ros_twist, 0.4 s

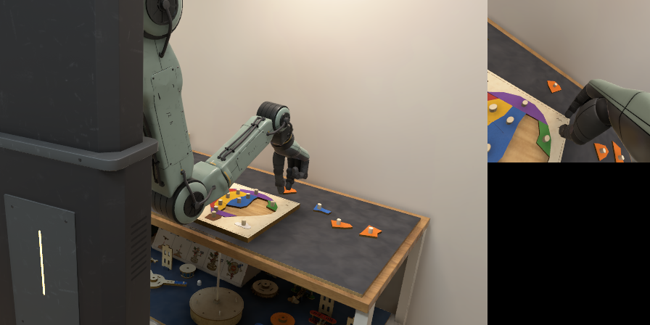R 594 -166 83, 0 -2 -100, 96 -30 1, 8, tips 20 37 149, 21 75 150, 8 53 89, -13 48 79. Base. Camera -655 -477 579, 89 32 -32, 36 -93 8

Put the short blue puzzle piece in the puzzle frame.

twist: {linear: {x: 0.079, y: -0.161, z: -0.013}, angular: {x: 0.01, y: 0.02, z: 1.09}}
gripper: {position: 0.008}
thumb: {thumb_x: 0.000, thumb_y: 0.000, thumb_z: 0.000}
index: {index_x: 0.000, index_y: 0.000, index_z: 0.000}
middle: {middle_x: 0.000, middle_y: 0.000, middle_z: 0.000}
ring: {ring_x: 0.000, ring_y: 0.000, ring_z: 0.000}
cmd_vel: {linear: {x: 0.000, y: 0.000}, angular: {z: 0.000}}
